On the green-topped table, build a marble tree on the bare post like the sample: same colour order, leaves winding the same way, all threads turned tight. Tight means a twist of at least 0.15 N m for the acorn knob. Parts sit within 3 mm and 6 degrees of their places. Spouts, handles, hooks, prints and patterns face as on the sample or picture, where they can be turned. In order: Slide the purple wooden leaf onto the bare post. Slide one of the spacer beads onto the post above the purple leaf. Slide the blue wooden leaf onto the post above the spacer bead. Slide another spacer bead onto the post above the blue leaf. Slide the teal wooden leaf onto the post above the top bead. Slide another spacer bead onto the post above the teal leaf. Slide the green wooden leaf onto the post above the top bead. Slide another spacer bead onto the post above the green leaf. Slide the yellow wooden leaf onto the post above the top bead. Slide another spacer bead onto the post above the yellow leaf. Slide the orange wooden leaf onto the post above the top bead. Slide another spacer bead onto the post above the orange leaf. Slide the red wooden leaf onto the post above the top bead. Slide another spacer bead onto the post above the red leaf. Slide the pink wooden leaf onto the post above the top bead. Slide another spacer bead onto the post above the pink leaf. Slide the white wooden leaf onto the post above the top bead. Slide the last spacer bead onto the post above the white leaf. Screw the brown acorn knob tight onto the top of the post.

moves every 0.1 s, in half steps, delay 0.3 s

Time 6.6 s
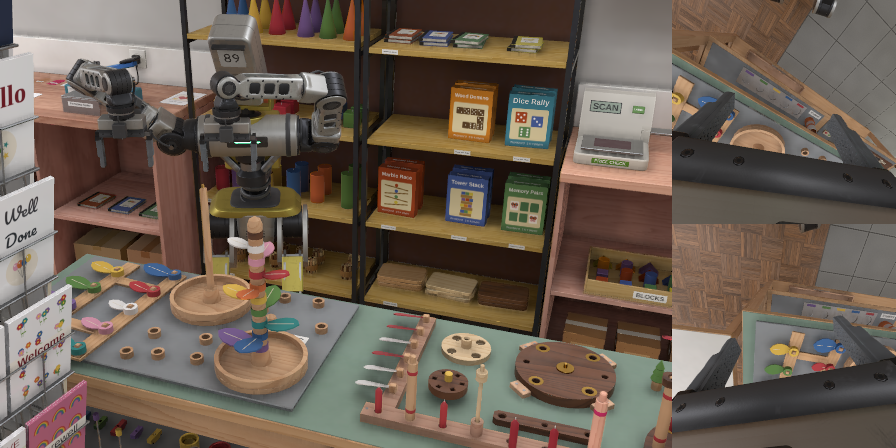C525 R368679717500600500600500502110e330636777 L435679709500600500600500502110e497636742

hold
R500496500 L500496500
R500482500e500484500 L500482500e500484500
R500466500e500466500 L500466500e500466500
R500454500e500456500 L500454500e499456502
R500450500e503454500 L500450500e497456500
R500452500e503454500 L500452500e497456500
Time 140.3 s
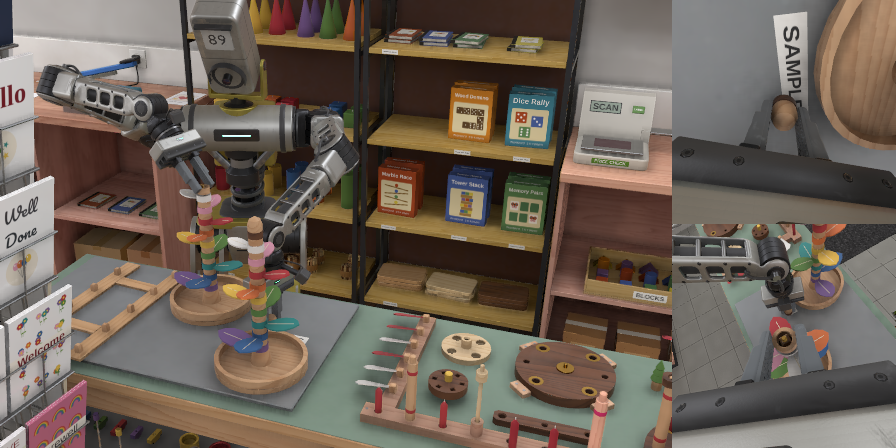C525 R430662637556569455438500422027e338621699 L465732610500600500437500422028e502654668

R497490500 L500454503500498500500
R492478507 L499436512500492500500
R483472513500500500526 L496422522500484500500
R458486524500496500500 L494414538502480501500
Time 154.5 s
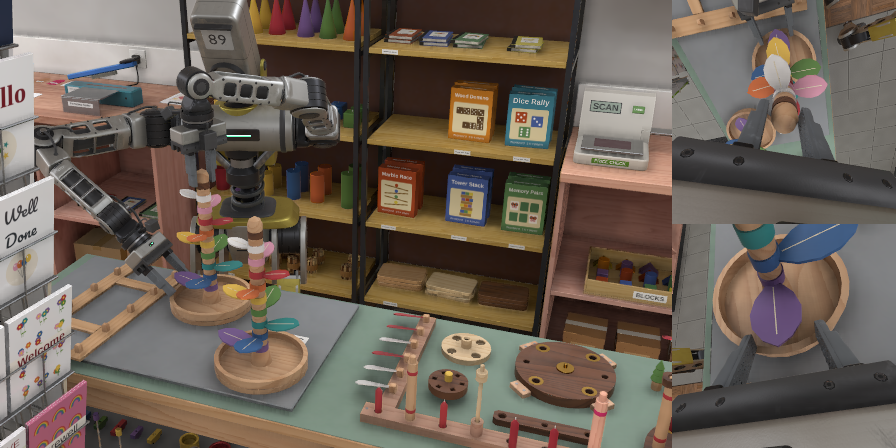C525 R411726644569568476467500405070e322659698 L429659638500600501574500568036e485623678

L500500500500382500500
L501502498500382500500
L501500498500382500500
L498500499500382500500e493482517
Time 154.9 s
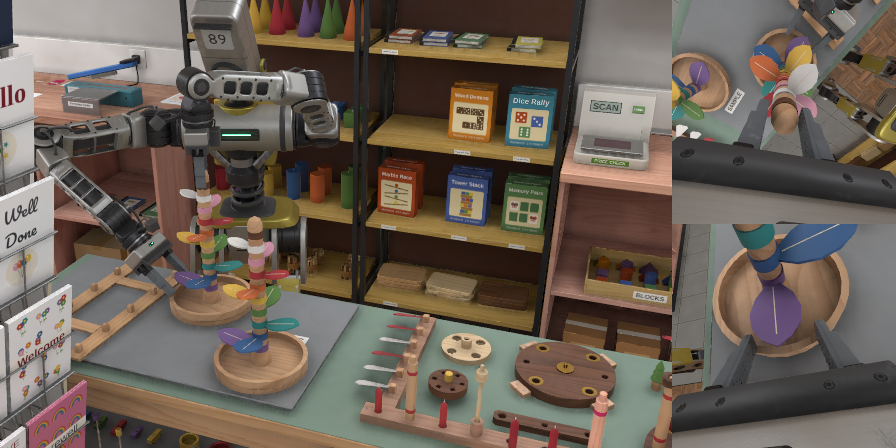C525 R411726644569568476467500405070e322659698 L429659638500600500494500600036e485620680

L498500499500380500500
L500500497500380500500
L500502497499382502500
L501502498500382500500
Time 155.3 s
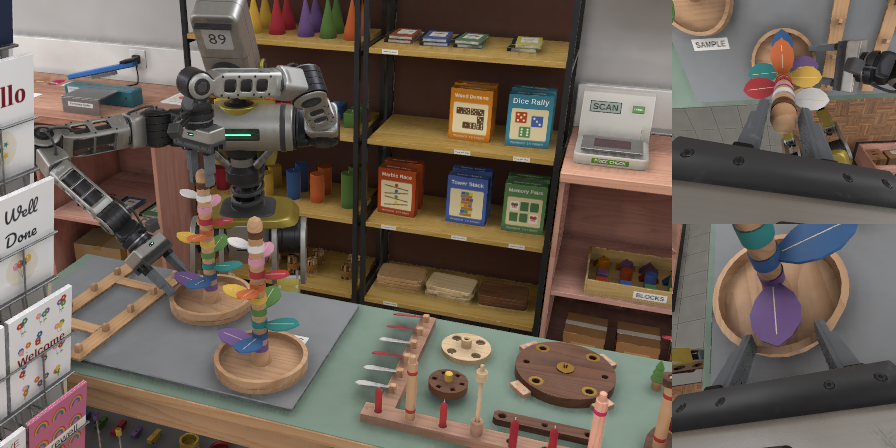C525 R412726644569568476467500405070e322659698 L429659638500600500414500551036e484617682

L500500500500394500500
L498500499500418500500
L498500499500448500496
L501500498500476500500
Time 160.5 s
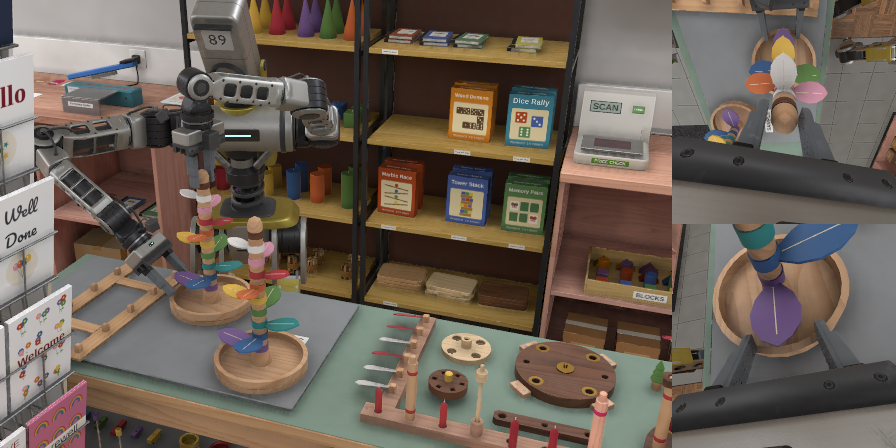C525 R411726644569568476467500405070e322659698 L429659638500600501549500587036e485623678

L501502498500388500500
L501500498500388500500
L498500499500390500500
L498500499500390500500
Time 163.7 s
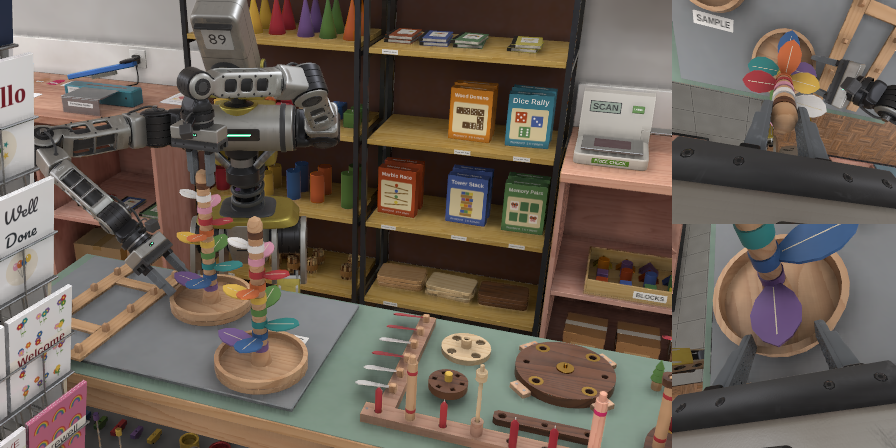C525 R411726644569568476467500405070e322659698 L429659638500600500411500545028e485618682

L498502499500612500500
L498502499500610500500
L498502499500610500500e499508494
R496516502 L498502499500612500500
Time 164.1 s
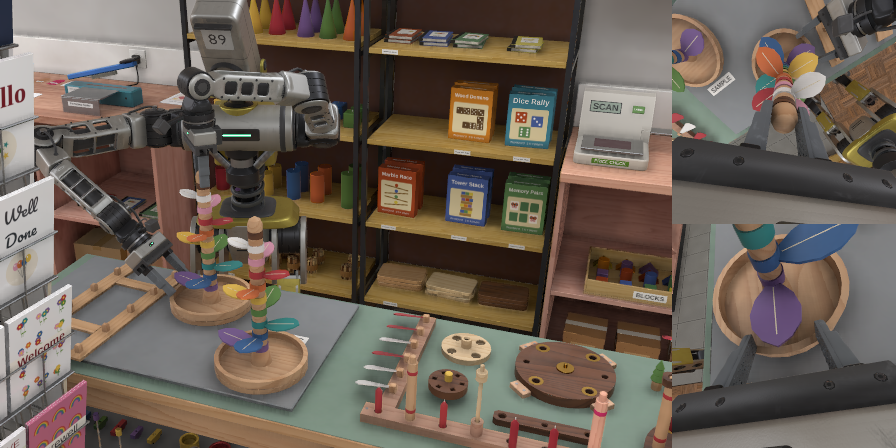C525 R412726644569568476467500405070e322659698 L429659638500600500472500596027e486621679

R496518502 L498502499500612500500
R496520502 L498502499500612500500
R496522502 L498502499500608500500
L498502499500588500500
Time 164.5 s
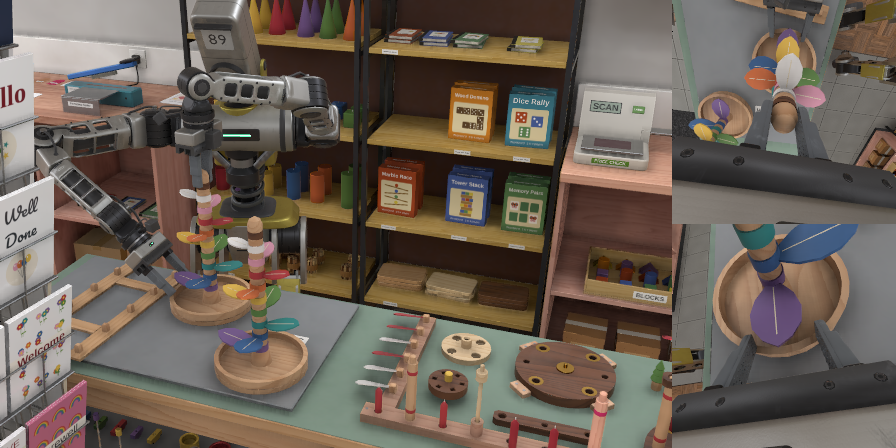C525 R412726644569568476467500405070e322659698 L429659638500600500551500586027e486623678

L498502499500568500500
L498502499500558500500
L498502499500554500500
L498502499500542500500
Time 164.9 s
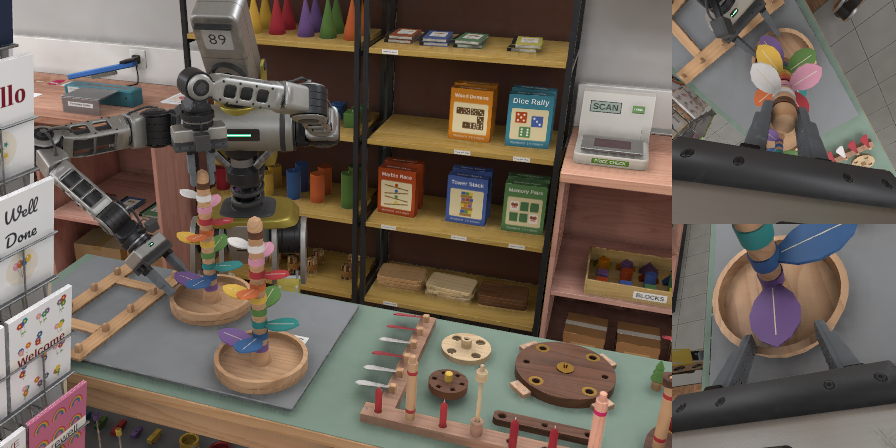C525 R412726643570567476467500405070e322660698 L429659638500600500596500527027e486626676

L498502499500530500500
L498502499500516500500
hold
hold
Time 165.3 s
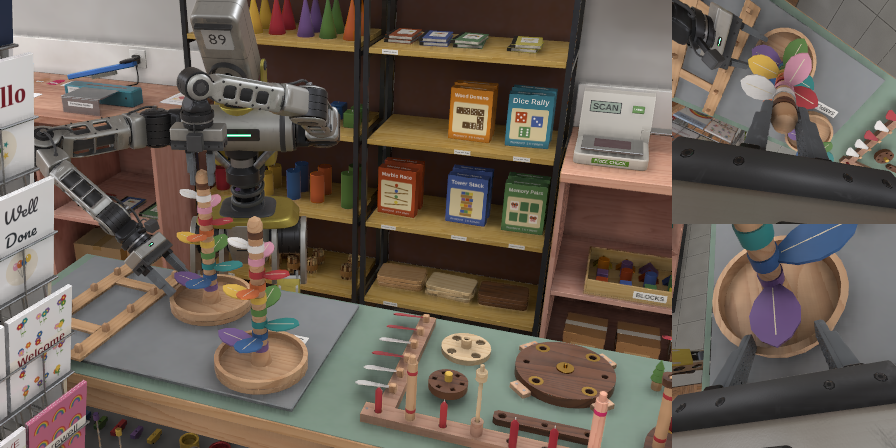C525 R412726643570567476467500405070e322660699 L429659638500600500599500489027e486627676

L498502499500508500500
L498502499500514500500
L498502499500512500500
hold
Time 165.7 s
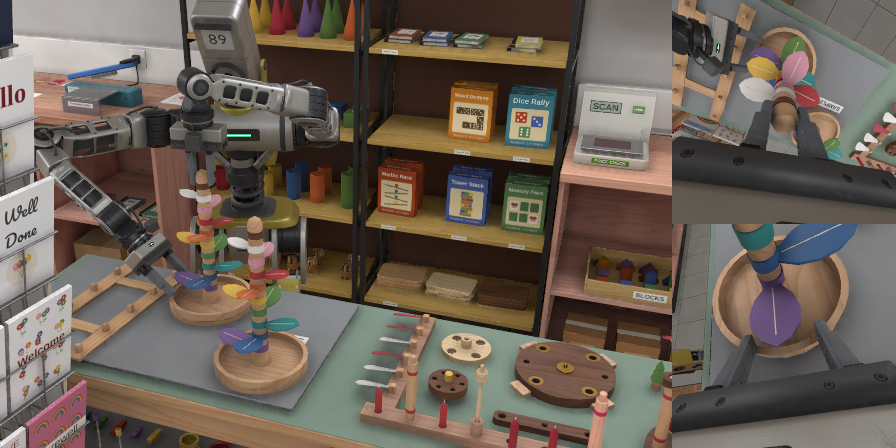C525 R412726644570567476467500405070e322660699 L429659638500600500598500482027e486627676

hold
L498502499502508501505
L498502499503516500500
hold
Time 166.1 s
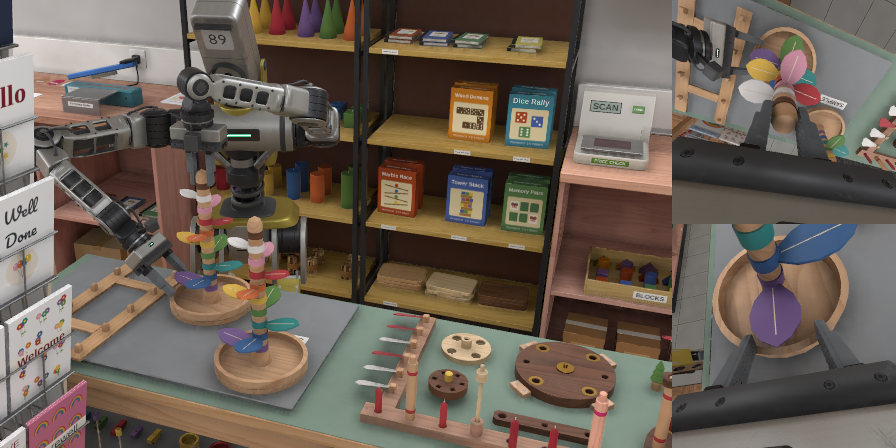C525 R412726644570567476467500405070e322660699 L429659638500600500597500476027e486627676

L498502499500506500500
L498502499500502500500
hold
hold
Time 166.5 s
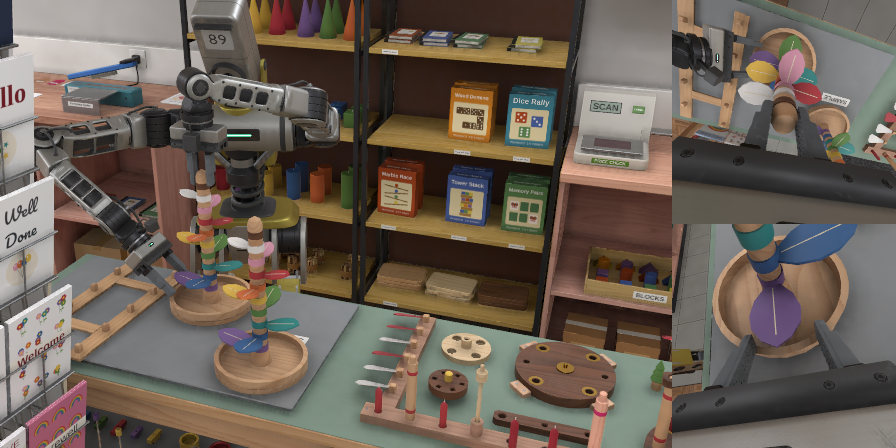C525 R412726644570567476467500405070e322660699 L429659638500600500595500470027e485628676

hold
L498502499500512500500
L498502499500522500500
L498502499500516500500
L500502497500508500500
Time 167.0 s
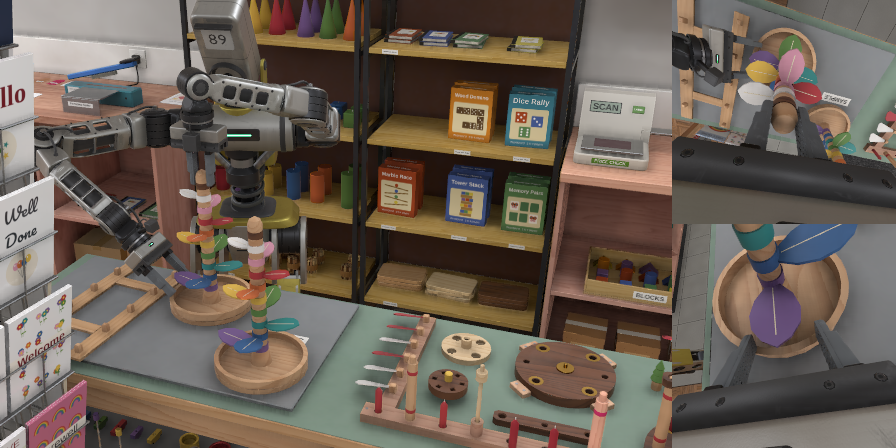C525 R412726643570567476467500405070e322660699 L429659638500600500595500468027e486628676

hold
hold
hold
hold
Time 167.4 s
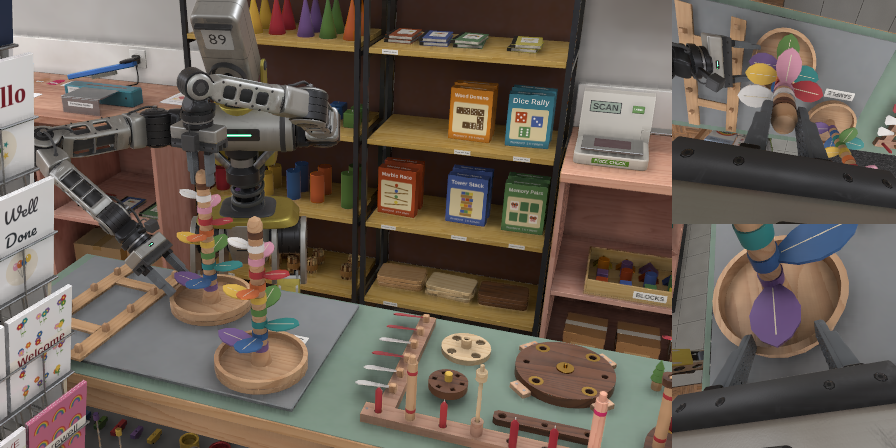C525 R412726644570567476467500405070e322660699 L429659638500600500592500461027e486628675

L498504496
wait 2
R496518502 L498504496500504500523
R495510504 L498502496
R495496504 L498492496
R492482504 L500476497
R478468509 L500456500
R461466519 L501446506e477468521
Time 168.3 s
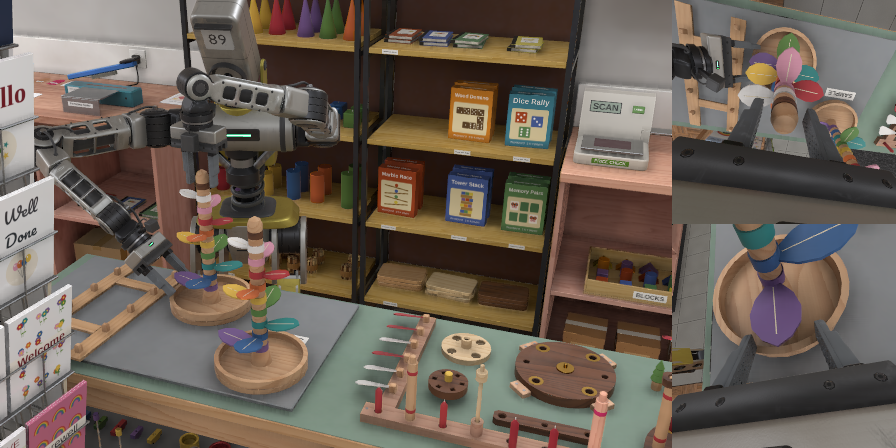C525 R411726644569568476468500405070e322659699 L429660638500600500591500459050e485628675

R451466526 L505456534500494500500e512460521
R449468529 L515476561500488500500e552456521
R453470530 L525490571500484500500e568458523
R458474526 L526494569500484500500e562468521
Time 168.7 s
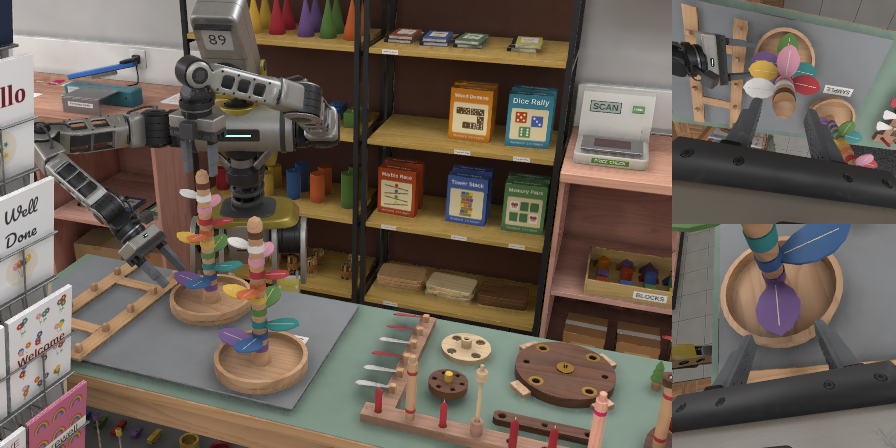C525 R407721646568569476468500405070e319657704 L429652638500600500591500459050e482624678

R466480520 L520496554502488501500e547482514
R476486512 L514498535503492500500
R489494504 L507498518
L502500507500498500500
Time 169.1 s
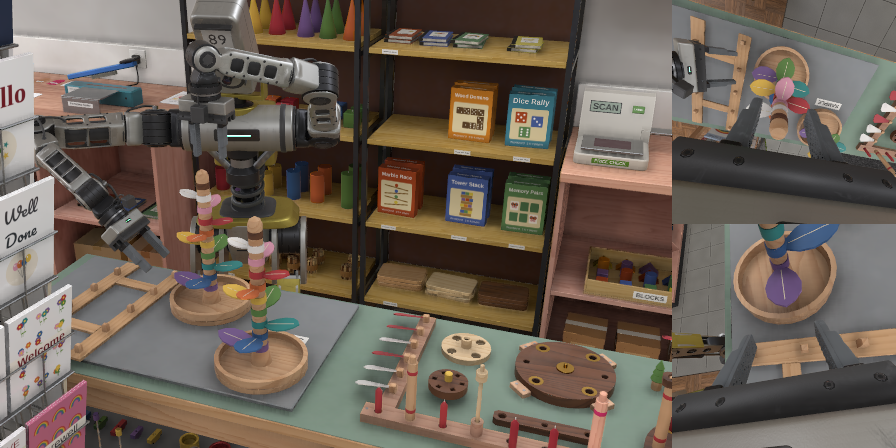C525 R397715652568569476468499405070e312658717 L432648650500600500594500467050e494616683

hold
hold
hold
hold
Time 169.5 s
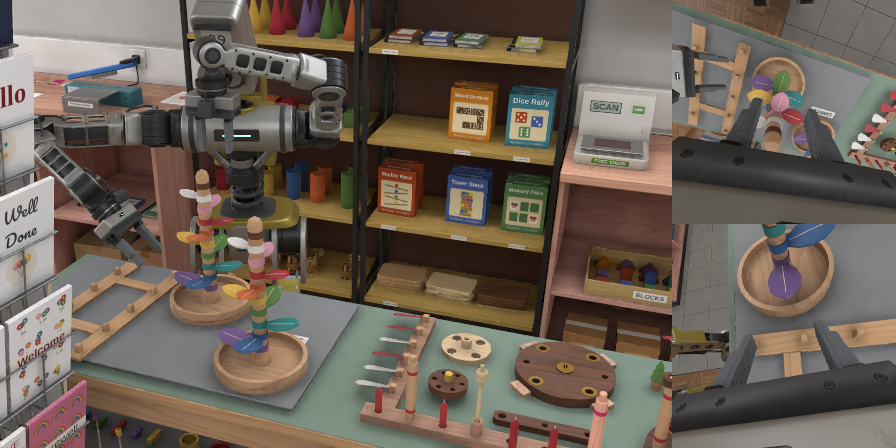C525 R393712654568569476468499405070e311658721 L435647657500600500596500472050e498614684

L500500500
L499498502
hold
hold
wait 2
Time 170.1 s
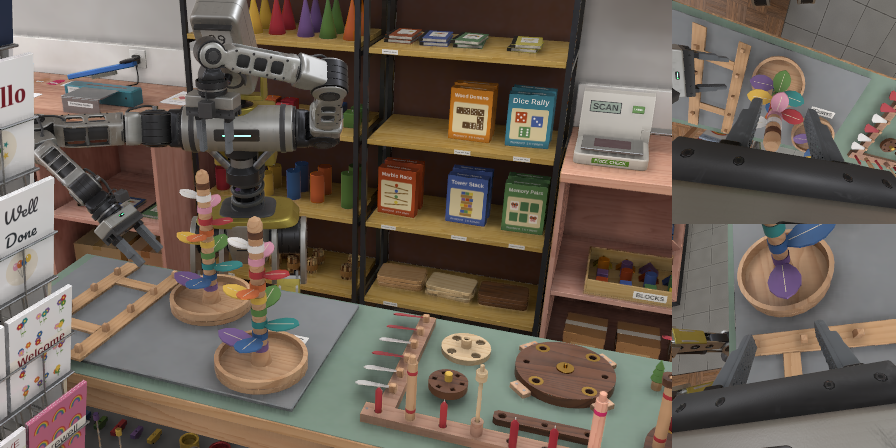C525 R393712654568569476468500405070e311658721 L435647657500600500596500472050e498614684

hold
hold
hold
hold
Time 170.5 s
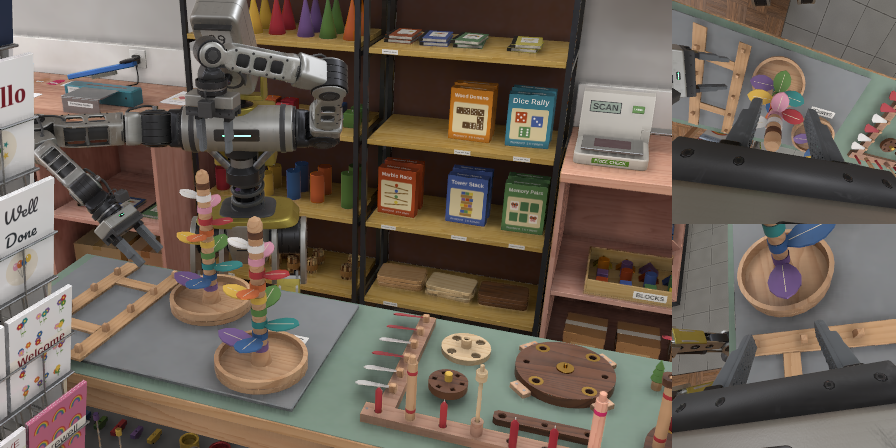C525 R393712654568569476468500405070e311658721 L435647657500600500596500472050e498614684

hold
hold
hold
hold
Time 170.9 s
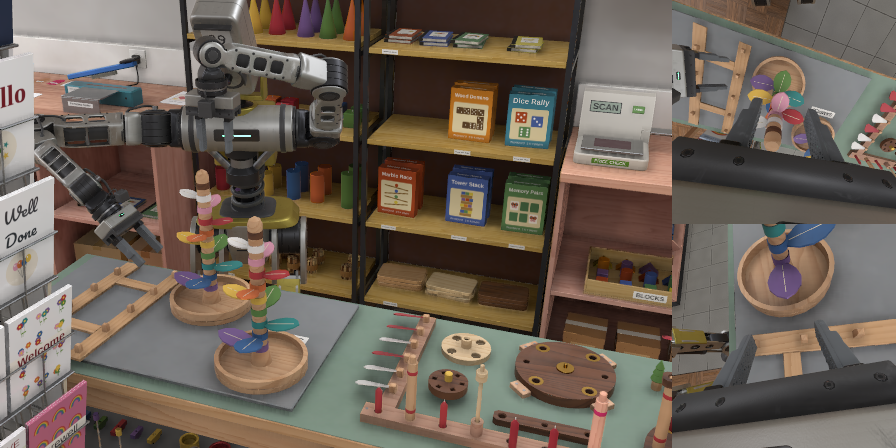C525 R393712654568569476468500405070e311658721 L435647657500600500596500472050e498614684

done
